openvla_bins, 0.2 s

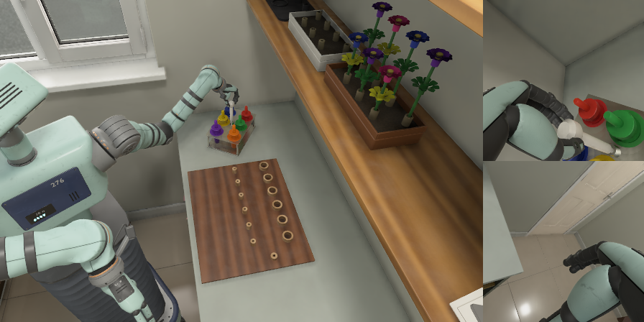R -215 315 703, -1 67 74, 66 56 -50, 81, tips 13 -10 103, 18 89 104, 3 90 105. L -44 -251 1442, 1 66 75, -72 53 -45, 21, tips 13 -23 104, 18 -56 105, 3 -57 105. Base. Camera 1096, 1 -67 -74

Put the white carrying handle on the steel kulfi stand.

128 128 128 128 128 128 255 128 128 128 128 128 128 128 128 128 128 131 131 128 128 128 20 128 128 128 128 128 128 128 128 128 128 128 128
